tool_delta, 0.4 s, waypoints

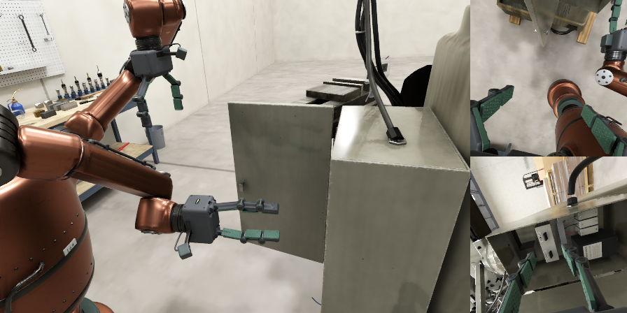R 36 391 467, 98 0 -19, 0 100 0, 60. L -221 229 752, 0 100 0, -38 0 -93, 138. Camera 1431, -4 44 90, 100 9 0

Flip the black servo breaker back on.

done
